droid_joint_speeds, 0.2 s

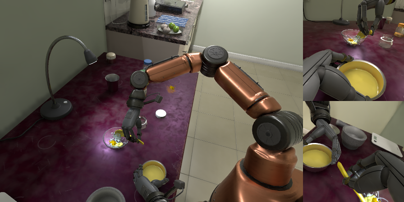R joints 66 56 67 91 -27 60 -44, 459 -255 88, -31 31 -90, 63 77 5, 0, tips 14 33 104, 18 46 105, 3 44 105, -10 42 102. L joints -5 57 10 115 -66 -32 66, 407 -147 33, -38 -72 -57, -88 47 0, 81, tips 13 14 102, 19 -89 104, 5 -83 106, -10 -81 102. Torso joints 7. Camera 480 164 634, -10 -76 -65, -99 7 8

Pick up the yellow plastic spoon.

[-0.35, -0.49, -0.25, 0.21, -0.27, -0.13, 0.47, 1.00, 0.000, 0.000, 0.000, 0.000, 0.000, 0.000, 0.000, 0.000, 0.000, 0.000, 0.000, 0.000, 0.00, 0.00, 0.00, 0.00, 0.00, 0.00, 0.00, 0.11, 0.000, 0.000, 0.000, 0.000, 0.000, 0.000, 0.000, 0.000, 0.000, 0.000, 0.000, 0.000, 0.000]
